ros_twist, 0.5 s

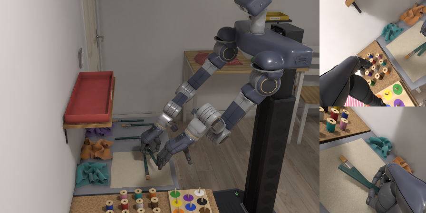R 529 64 45, 0 1 -100, 99 15 0, 4, tips 17 33 107, 18 58 109, 6 44 65, -10 41 58, -22 41 52. L 480 335 182, 0 0 -100, -99 11 0, 96, tips 15 12 123, 21 -106 124, 4 -106 125, -13 -107 122, -28 -104 102. Base. Camera 751 1352 942, -18 -88 -44, -98 20 0

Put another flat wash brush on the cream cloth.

right_twist: {linear: {x: -0.013, y: 0.055, z: -0.020}, angular: {x: -0.02, y: -0.01, z: -0.46}}
right_gripper: {position: 0.000}
right_thumb: {thumb_x: 0.000, thumb_y: 0.000, thumb_z: 0.000}
right_index: {index_x: 0.000, index_y: 0.000, index_z: 0.000}
right_middle: {middle_x: 0.000, middle_y: 0.000, middle_z: 0.000}
right_ring: {ring_x: 0.000, ring_y: 0.000, ring_z: 0.000}
right_little: {little_x: 0.000, little_y: 0.000, little_z: 0.000}
left_twist: {linear: {x: 0.000, y: 0.001, z: 0.000}, angular: {x: 0.00, y: 0.00, z: 0.00}}
left_gripper: {position: 0.096}
left_thumb: {thumb_x: 0.000, thumb_y: 0.000, thumb_z: 0.000}
left_index: {index_x: 0.000, index_y: 0.000, index_z: 0.000}
left_middle: {middle_x: 0.000, middle_y: 0.000, middle_z: 0.000}
left_ring: {ring_x: 0.000, ring_y: 0.000, ring_z: 0.000}
left_little: {little_x: 0.000, little_y: 0.000, little_z: 0.000}
cmd_vel: {linear: {x: 0.000, y: 0.000}, angular: {z: 0.000}}
